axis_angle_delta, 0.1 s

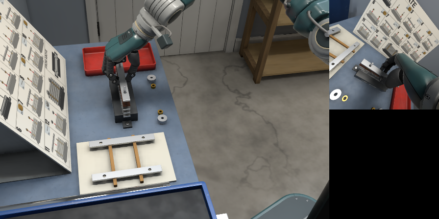R 445 -477 92, 0 0 -100, 93 -38 0, 13, tips 15 33 124, 24 61 125, 7 61 126, -10 41 57, -21 40 52. Camera 825 211 782, -42 -56 -72, -82 57 5

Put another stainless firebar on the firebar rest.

position: 0.0 0.0 2.6; rotation: -0.09 -0.89 -0.45 0.1; gripper: 0.0; thumb: 0.1 1.6 -0.6; index: -0.1 -0.8 -0.3; middle: -0.1 -0.9 -0.4; ring: 0.0 0.1 0.0; little: 0.0 0.0 0.0
